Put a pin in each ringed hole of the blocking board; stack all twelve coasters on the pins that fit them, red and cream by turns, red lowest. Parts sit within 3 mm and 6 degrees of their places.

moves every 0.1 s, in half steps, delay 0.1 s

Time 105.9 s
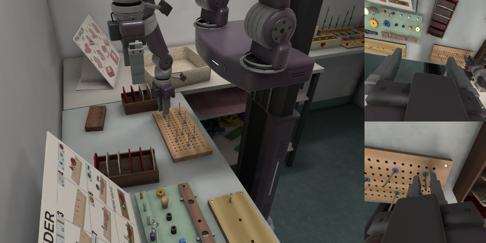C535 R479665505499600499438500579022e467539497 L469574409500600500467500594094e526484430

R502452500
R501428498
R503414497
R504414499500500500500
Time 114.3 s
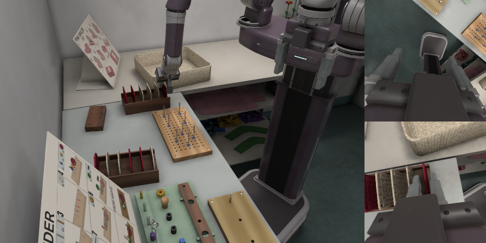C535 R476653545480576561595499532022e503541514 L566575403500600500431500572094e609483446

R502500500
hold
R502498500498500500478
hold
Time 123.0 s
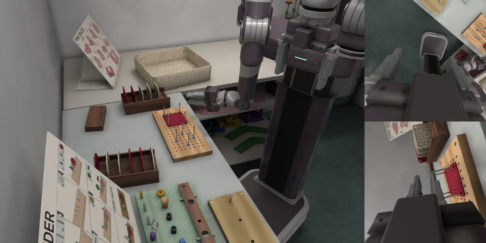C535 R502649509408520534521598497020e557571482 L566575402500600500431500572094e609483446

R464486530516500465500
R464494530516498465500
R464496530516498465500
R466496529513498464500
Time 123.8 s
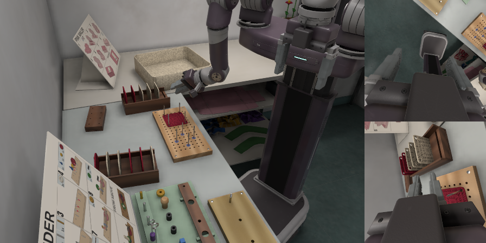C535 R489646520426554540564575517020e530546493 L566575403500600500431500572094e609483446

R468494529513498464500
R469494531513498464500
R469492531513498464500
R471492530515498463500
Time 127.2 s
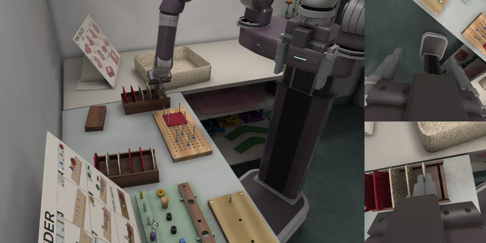C535 R468654542479577561595500533004e498543512 L566575403500600500431500572094e609483446

R502464501
R502438501
R504424499
R505430497499502504500
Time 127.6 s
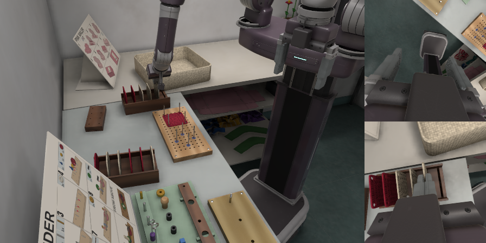C535 R468646542479577560594500533004e500537513 L566575403500600500431500572094e609483446

R510454491497502511500
R516482483493502520500
R521502476491500529500
R524512471490500534500
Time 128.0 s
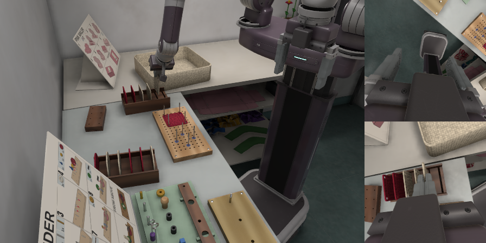C535 R470638539471577558594511532004e504527512 L566575403500600500431500572094e609483446

R527514468489500536500
R527512468487502536500
R527512468485502537500
R525510469487502536500
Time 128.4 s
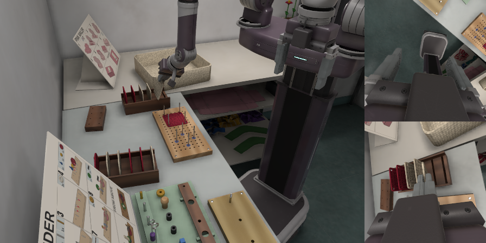C535 R475641532453571552588537530004e511531507 L566575403500600500431500572094e609483446

R525510469487500536500
R525510469487500536500
R527510468487500538500
R527510468487500538500
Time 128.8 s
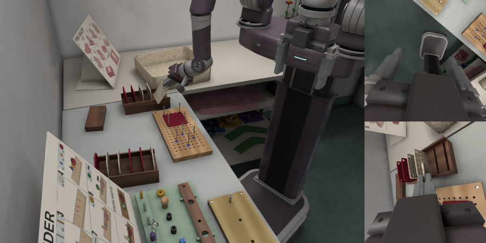C535 R480644525435561545575561525004e519538501 L566575403500600500431500572094e609483446

R527508468487500536500
R527508468487500536500
R527508468489502536500
R527508468489502536500
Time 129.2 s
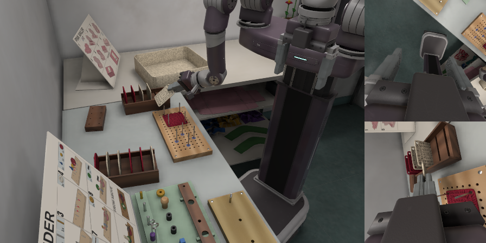C535 R485646518421546540556581518004e528549493 L566575403500600500431500572094e609483446

R527508468487500536500
R528508470487500536500
R528508470487500536500
R529508470487500536500
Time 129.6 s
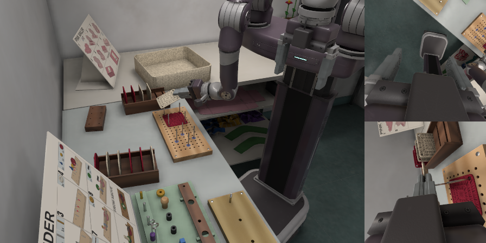C535 R490647512412530538536593510004e539561486 L566575403500600500431500572094e609483446

R528510470489500536500
R526512473490500534500
R521516478490500527500
R515518488494498516500
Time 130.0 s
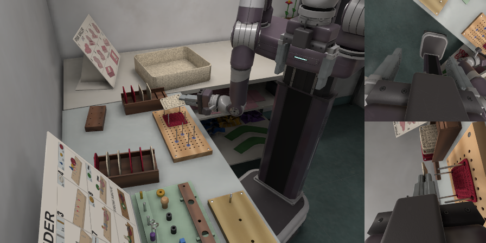C535 R496650505407507536508600501004e550575482 L566575402500600500431500572094e609483446

R507514496496498507500
R502506500499500502500
hold
R500500502
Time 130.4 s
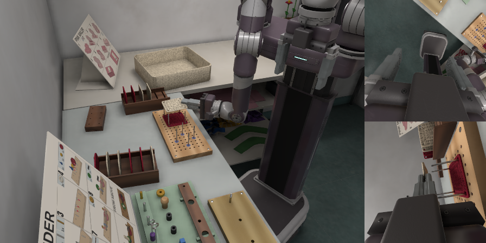C535 R497652504407503536503600499004e553582483 L566575403500600500431500572094e609483446

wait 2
R500500502
R500504502498498499500
R500508502497498497500
R500510502497498497500
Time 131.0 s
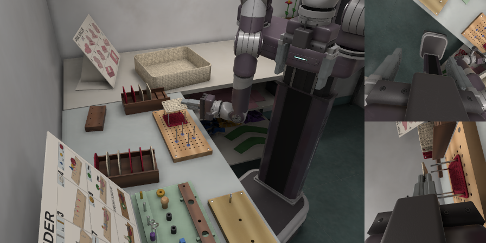C535 R497653504407503536503600499004e553582483 L566575402500600500431500572094e609483446

R500516502
R500522502498500499500
R500530502497500497500
R500534502498500492500
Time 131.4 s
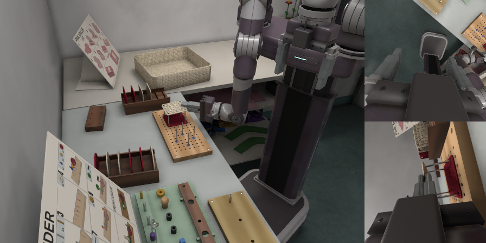C535 R497656504406505535505600497004e553585484 L566575403500600500431500572094e609483446

R500534502498500490500
R500532502495500489500
R500522502
R502512501497500495500
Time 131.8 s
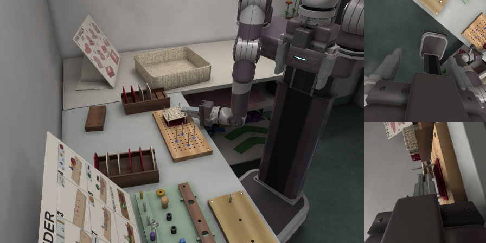C535 R497663504407510535509599496004e553588484 L566575402500600500431500572094e609483446

R502504501
hold
hold
hold
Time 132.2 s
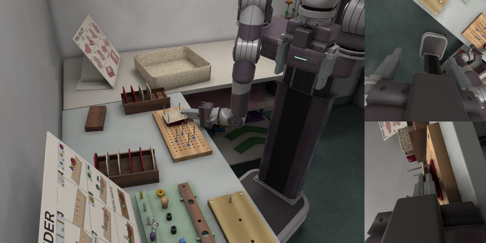C535 R497665504407514535513599494004e553588485 L566575402500600500431500572094e609483446

R499498504500500500511
hold
R506498507
R517498510
R531496515
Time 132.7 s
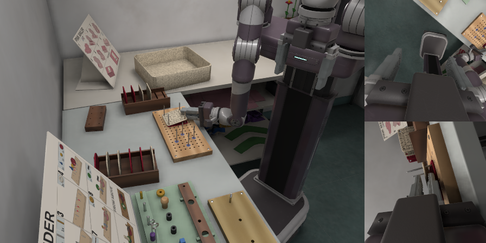C535 R498665504407514535513599494015e553588485 L566575403500600500431500572094e609483446

R537492517
R530476513
R517456508500500500500
R501432506501500498500
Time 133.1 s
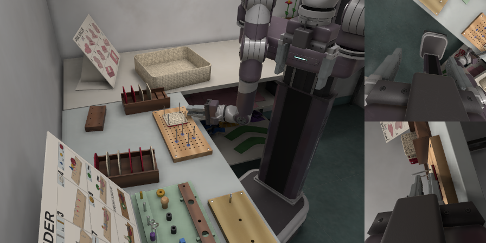C535 R504663507407514534513599494015e558586484 L566575403500600500431500572094e609483446

R489418505504500493505
R471428509508500483500
R454450516512500474500
R443474521514500467500
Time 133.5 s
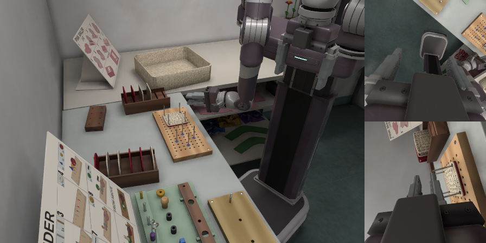C535 R503650508408518534517598496020e555569482 L566575402500600500431500572094e609483446

R439490522514498465500
R439496522514498465500
R441496521515498463500
R442496523515498463500
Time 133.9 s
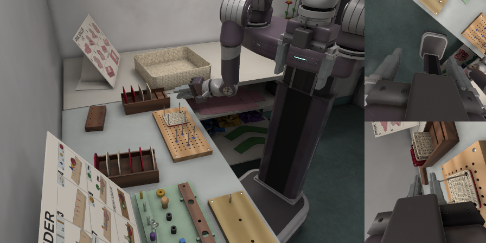C535 R490646512415538536543590506020e538555487 L566575403500600500431500572094e609483446

R443496521515498463500
R443496521515498463500
R443494521513498464500
R444494523513498464500
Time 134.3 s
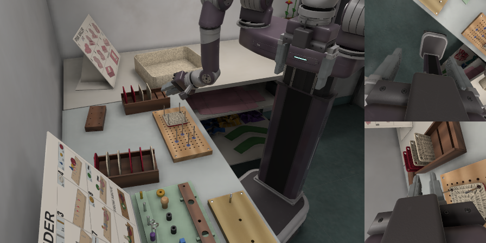C535 R479646516425553540562577516020e524545495 L566575403500600500431500572094e609483446

R446494522513498464500
R445494520513498464500
R445492520513496464500
R445492520515496463500
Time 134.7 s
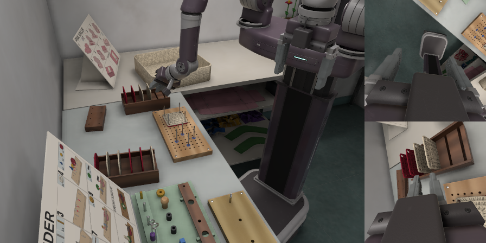C535 R466645521443568546581553524020e513538502 L566575403500600500431500572094e609483446

R446492522515498461500
R446492522515498463500
R446490522515496463500
R449490519514496465500
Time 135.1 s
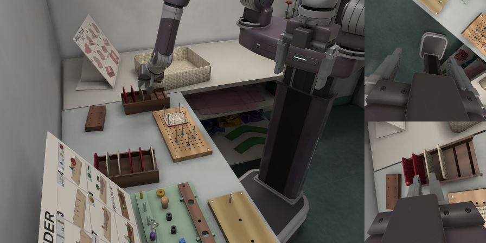C535 R454644526461575553592526529020e503537506 L566575403500600500431500572094e609483446

R453492518512498468500
R468494512509498477500
R484496508505498486500
hold
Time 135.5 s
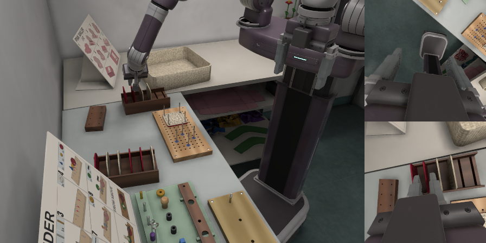C535 R444643529478577560595502532020e496542509 L566575403500600500431500572094e609483446

hold
R502496500
hold
hold
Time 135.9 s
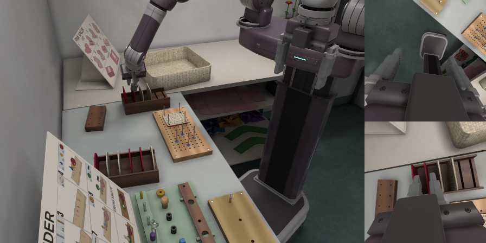C535 R443642530479577560595500532020e495543509 L566575403500600500431500572094e609483446

hold
R502502501
R501508504
R500522508
R497536513
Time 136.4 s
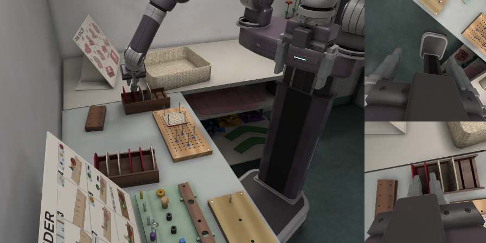C535 R443643530479577560595500532020e495544509 L566575403500600500431500572094e609483446

R498544515502500500500
R498542515
R499530511
R501516506
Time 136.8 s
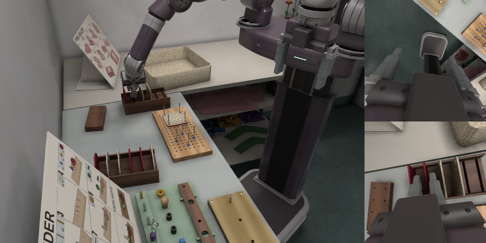C535 R442652533480576561595499532020e494552510 L566575403500600500431500572094e609483446

hold
hold
hold
R502498500500500500480
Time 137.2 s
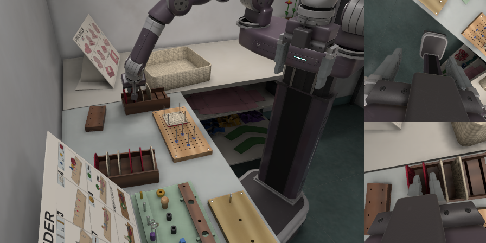C535 R442654534480577561595500532020e494554511 L566575403500600500431500572094e609483446

hold
hold
hold
R502496501
R502488501
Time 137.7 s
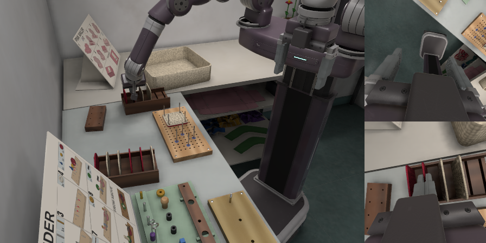C535 R442654533480577561595499532004e494554511 L566575403500600500431500572094e609483446

R502474500
R502448500
R502422501
R502402501
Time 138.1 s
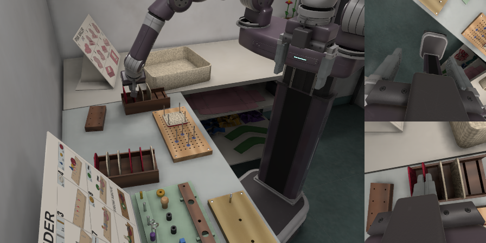C535 R442651533480577561595499532004e494550511 L566575403500600500431500572094e609483446

R504396501
R504402499500500500500
R506418499499500502500
R515450494497502511500
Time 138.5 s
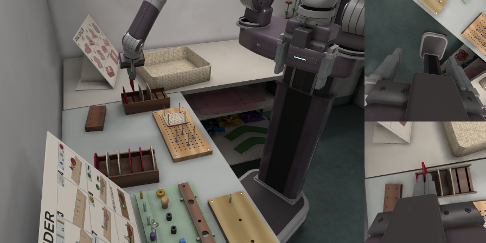C535 R442630533479577560594500533004e497532512 L566575403500600500431500572094e609483446

R528484487495502520500
R541510481490502527500
R548520477488502534500
R551526475487500536500
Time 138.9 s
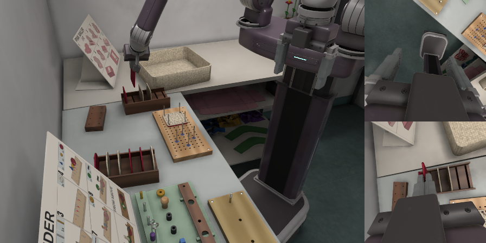C535 R447625531469576558594514532004e502524511 L566575403500600500431500572094e609483446

R551526475487500536500
R551526475485502537500
R549524475485502537500
R549524475487502538500
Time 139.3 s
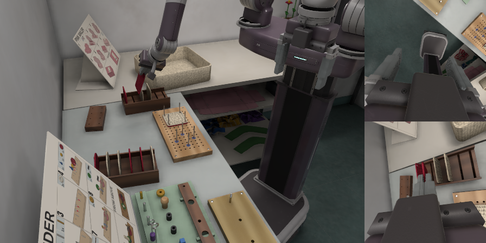C535 R455630526452571551588537530004e509525507 L566575403500600500431500572094e609483446

R547524476487500538500
R547524476487500538500
R549524475487502538500
R551522475487502538500
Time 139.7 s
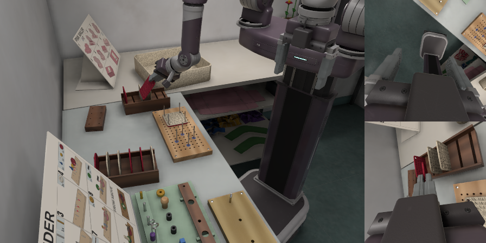C535 R466636520432559544572565524004e516533500 L566575403500600500431500572094e609483446

R550522477487500536500
R550522477487500536500
R550520477487500538500
R552520476487500538500
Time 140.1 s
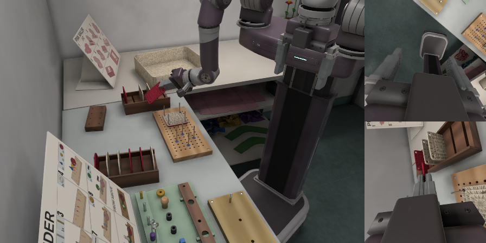C535 R477641514419543540553583517004e526547492 L566575403500600500431500572094e609483446

R552522476487500538500
R551522475487500536500
R551522475487500536500
R550524477486500535500
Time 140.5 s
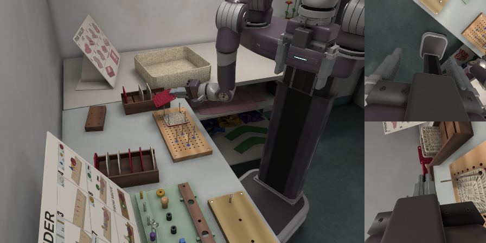C535 R487645509410523537527596508004e539564484 L566575403500600500431500572094e609483446

R547528482488500532500
R534526487491500523500
R519522493495500512500
R506514499497500505500
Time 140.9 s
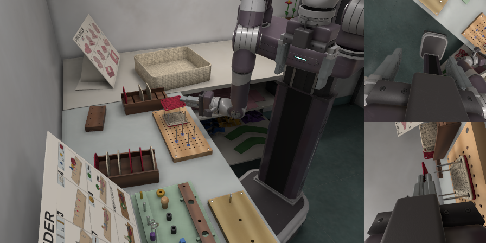C535 R497651504407505535505600500004e551579481 L566575402500600500431500572094e609483446

hold
hold
hold
R500500502
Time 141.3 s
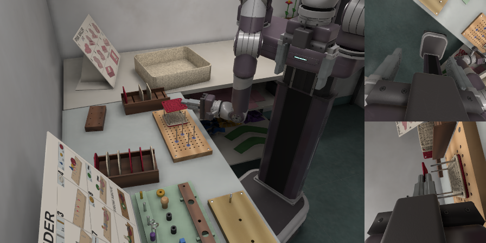C535 R497653504407503535503600499004e552582482 L566575402500600500431500572094e609483446

R500502502500500498500
R500506502
R500510502498498499500
R500516502498498499500
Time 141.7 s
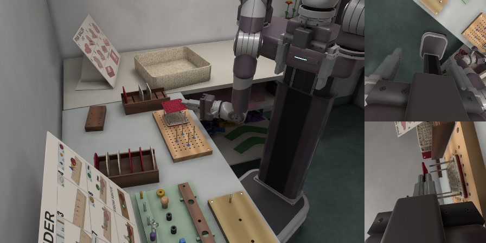C535 R497654504407504535504600498004e552582482 L566575402500600500431500572094e609483446

R500520502
R500526502499500496500
R500530502496500493500
R502530501496500491500
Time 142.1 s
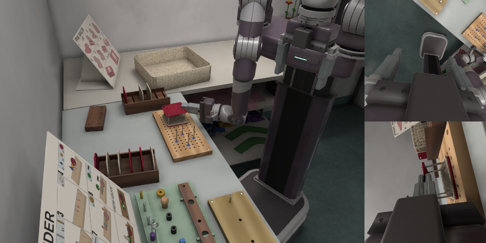C535 R497658504406506535506600497004e552586483 L566575402500600500431500572094e609483446

R502528501495500489500
R500520502496500491500
R500512502
R500504502500500498500
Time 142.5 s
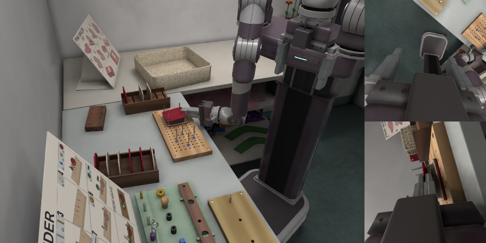C535 R497664504407513535512599494004e552587483 L566575402500600500431500572094e609483446

hold
hold
R501498504500500500511
hold
R506498507
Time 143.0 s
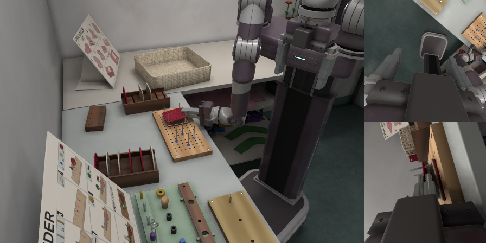C535 R497664504407514535513599494006e552588483 L566575402500600500431500572094e609483446

R515498509
R528496513
R537492517
R531478515
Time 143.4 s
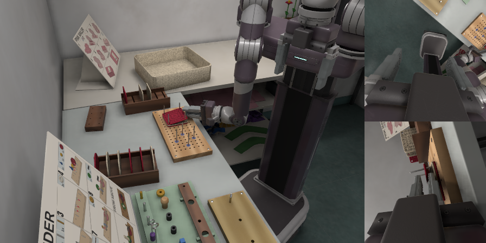C535 R500664506407514534513599494015e555587483 L566575403500600500431500572094e609483446

R517460508500500500505
R500440506503500495500
R486430510505500488500
R471442518509500479500
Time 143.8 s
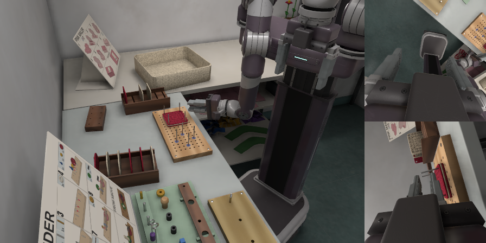C535 R504656507407515534514599495020e558579481 L567575402500600500431500572094e609483446

R463464524513500470500
R459480527514498465500
R457490527514498465500
R457494527516498465500
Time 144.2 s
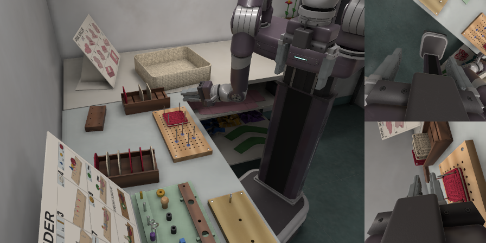C535 R497648511412531535534594503020e546562483 L566575402500600500431500572094e609483446

R459494525516498465500
R459494525514498465500
R461494526513500464500
R462494528513500464500
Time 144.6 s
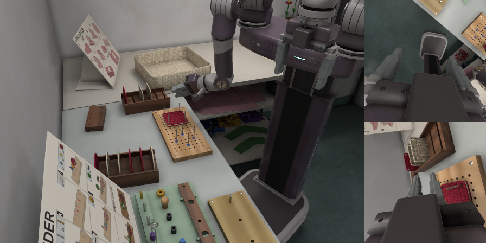C535 R488647516421548538556582513020e531551489 L566575403500600500431500572094e609483446

R461492526513498464500
R461492526513498464500
R461492526515498463500
R461492526516498465500
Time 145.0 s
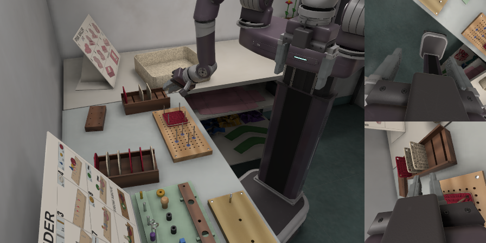C535 R480646522435563543575562521020e520541498 L566575403500600500431500572094e609483446

R461492526514498465500
R463492526513498464500
R463490526513498464500
R463490526513498464500
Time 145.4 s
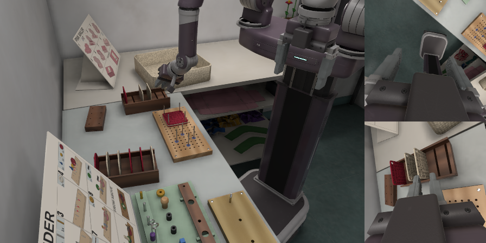C535 R471645528453572550588538528020e510535504 L566575403500600500431500572094e609483446

R463490526514498465500
R465490525514496465500
R469490522513496470500
R479492516509498477500
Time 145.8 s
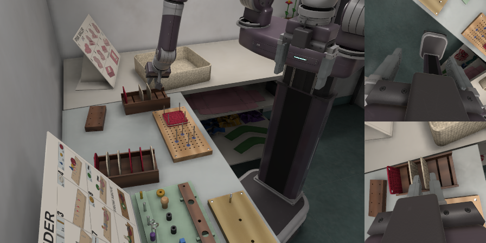C535 R464643533471577557594512531020e502533508 L566575403500600500431500572094e609483446

R490494509505498486500
R497496503503498495500
R500496502
hold
